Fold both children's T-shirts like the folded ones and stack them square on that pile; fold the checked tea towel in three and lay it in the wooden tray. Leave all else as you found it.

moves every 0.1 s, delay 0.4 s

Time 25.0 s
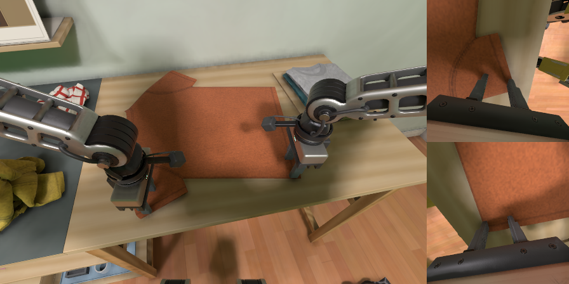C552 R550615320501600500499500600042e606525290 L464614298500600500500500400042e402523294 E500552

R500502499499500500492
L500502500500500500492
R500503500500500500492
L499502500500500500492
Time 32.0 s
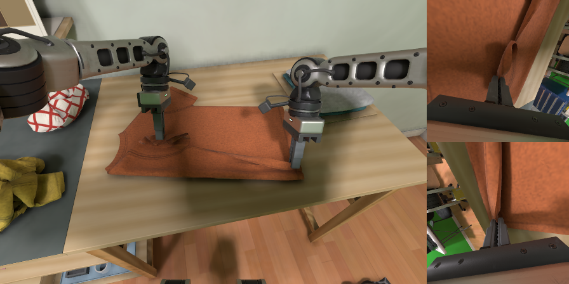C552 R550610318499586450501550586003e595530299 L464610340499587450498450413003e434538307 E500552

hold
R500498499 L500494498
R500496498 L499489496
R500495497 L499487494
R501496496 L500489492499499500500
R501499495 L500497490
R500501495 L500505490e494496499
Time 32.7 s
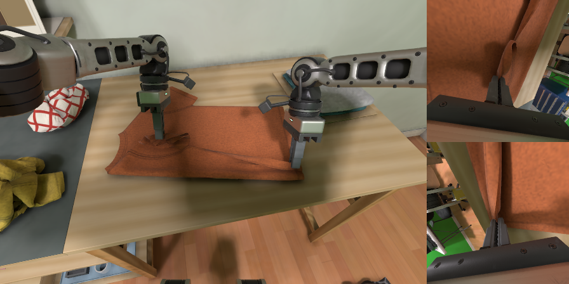C552 R550610318499586450501550586003e595530298 L464608340499587451499451413003e433537307 E500552

R499503496 L500510491e496499499
R500504497 L500510493e496504499
L500508496e498504499
Le501500500
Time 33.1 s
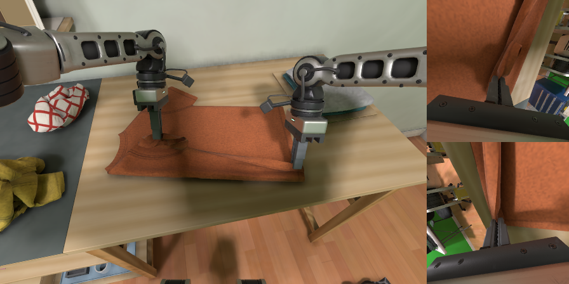C552 R551608317499587450501550587003e596529298 L464605337500587450499450413003e428534306 E500552

hold
hold
hold
hold
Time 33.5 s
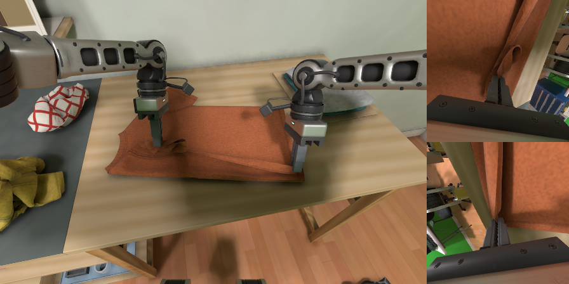C552 R551610315499586450501550586003e597529297 L464609334500587450499450413003e427535306 E500552

hold
hold
hold
hold
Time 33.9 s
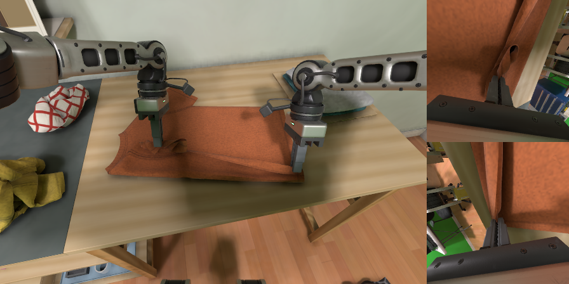C552 R551610315499586450501550586003e596529297 L464609334500587450499450413003e427535306 E500552

R500501502 L500502505
R500502504 L500504509
R500503504500500499500 L500504511500501501500
R500503504 L500504511
R500502503
R500501501 L500501502
hold
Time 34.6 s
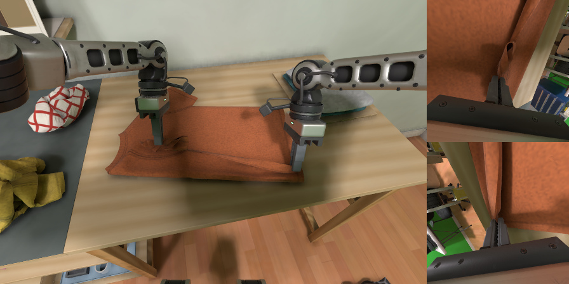C552 R550610316499586450501550586003e596530298 L464610336500586450499450414003e429536306 E500552

hold
R500500500500500500514 L500500500500500500515
hold
hold
hold
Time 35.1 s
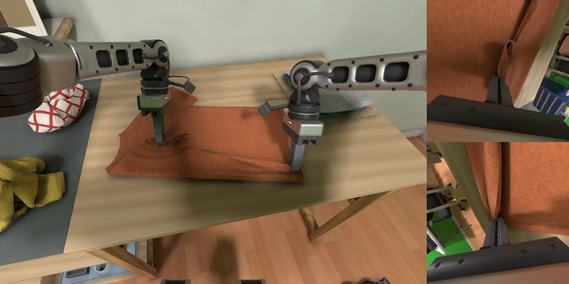C552 R550611317500587450501550587003e595530298 L464611339499587450499450413003e433538307 E500552

hold
hold
hold
hold
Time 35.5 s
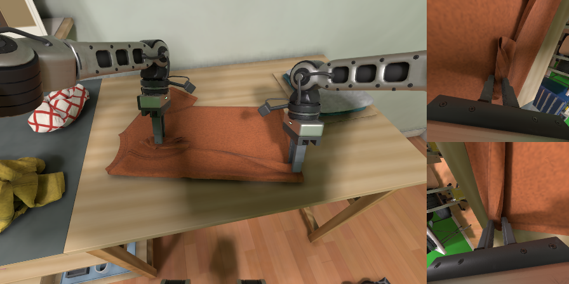C552 R550611317500587450501550587017e595530298 L464611339498587450499450413018e433537307 E500552

hold
hold
hold
hold
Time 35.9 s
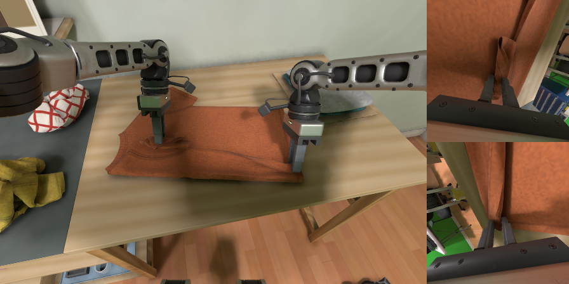C552 R550611317500587450501550587017e595530298 L464611339499587450499450413018e433537307 E500552

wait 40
R500500506502500500500 L500500506502500499500
R500500513505500500500 L500500514504500499500
R500500519507500500500 L501500520506500500500
R501500523508499500500 L501500523508500500500
R501499522509499501500 L501499522509500499500
R500497521509500500500 L500498520510500499500
R500496519511500500500 L501496516511500500500
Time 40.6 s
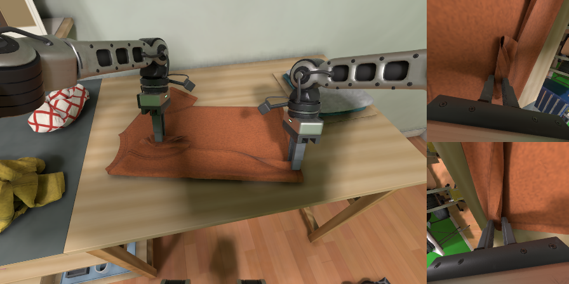C552 R550611320500588453501547588017e594530299 L464611342499588453499453412018e434538307 E500552

R500494518513500500500 L500494514512499500500
R501489516513500500500e507485495 L500490513513499500500
R500485515513500500500 L500486512514500500500
R500481514513500500500 L500481510514500500500
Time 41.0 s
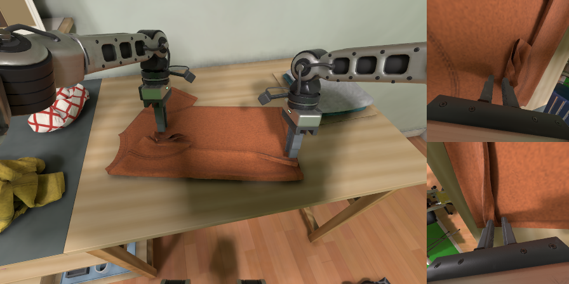C552 R551611329500593464501536593017e594529299 L464611351500593464498464407018e437537308 E500552

R500479512513500500500 L500479509513500499500
R500481509511500500500 L500481506511500499500
R500485507508500500500 L500486503508500500500
R501492504505500500500 L500492501
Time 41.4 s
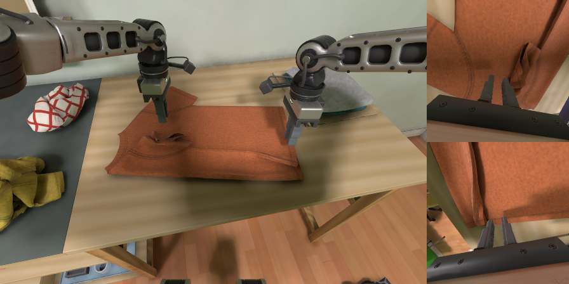C552 R551606336500598483500517598017e596523297 L465606356500598483499483402018e430530307 E500552

L500497501501500500500
hold
L500501500
hold
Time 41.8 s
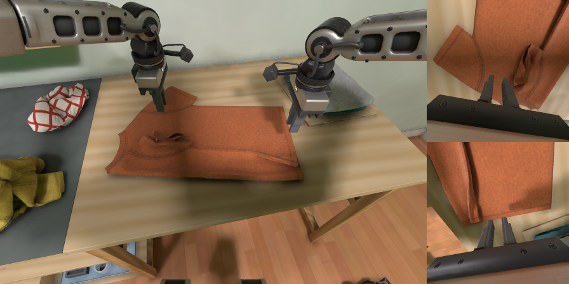C552 R551598341500600499500501600017e600518294 L465598359500600499499499400018e422523305 E500552

hold
B504500495
B517500480
L501500501 B532499463
R501502502 B542498452
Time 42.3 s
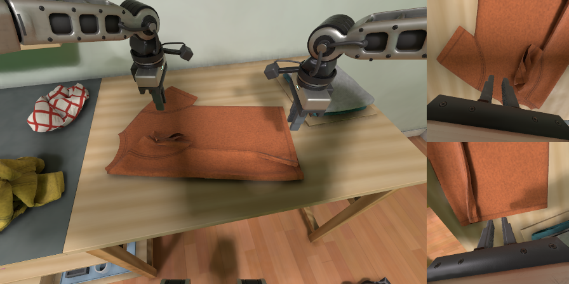C552 R551597341500600501501499600017e600518294 L465597359500600500499500400018e422522305 E500552

L502501502 B540498454
B529499467
L499499498 B512500486
hold
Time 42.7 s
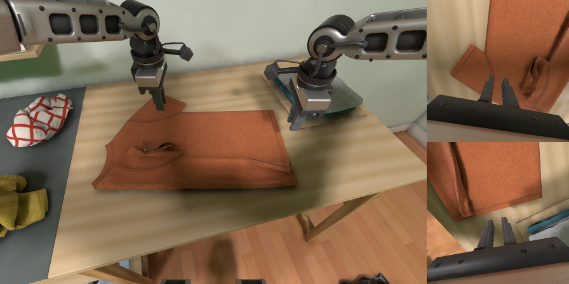C552 R551597341500600501501499600017e599518293 L465597359501600500499500400018e420522301 E500552

L498499498
hold
R500501501
hold
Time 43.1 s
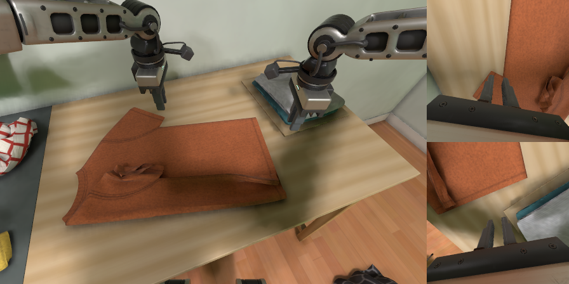C552 R551598341499600500500500600017e600518293 L465598359500600500499500400018e422522304 E500552

hold
hold
R492500507500499500516 L491500504500499500516
R483501515500498500500 L481501508500498500500
R475502522500497500500 L472503513500497500500
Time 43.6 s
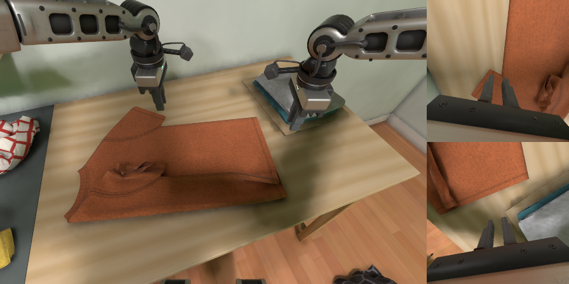C552 R551597341500600501500499600017e600518294 L465597359500600500499500400018e422522305 E500552

R471503525500496500500 L468505515500496500500
R472505525500496500500 L468506514500496500500
R475507522500496500500 L472508512500496500500
R479508519500496500500 L477509511500495500500
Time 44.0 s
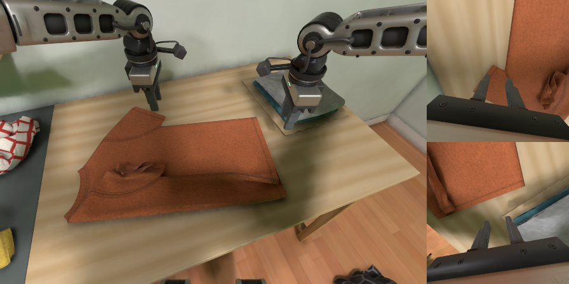C552 R546598345500600500498500600033e597518297 L459598362500600500501500400034e421523304 E500552

R483509516500496500500 L481510510500495501500
R488510512500496500500 L485512508500496501500
R492512509501496500500 L490513506500496500500
R495516505501497500500 L495516504
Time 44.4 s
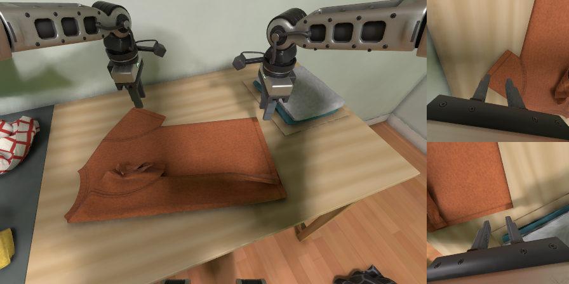C552 R534600355500600500492500600033e583522304 L446601367501600500507500400034e418526304 E500552

R498521503 L498519503
R500522502 L499519503
R500519501 L500516502
R500511501 L500509501
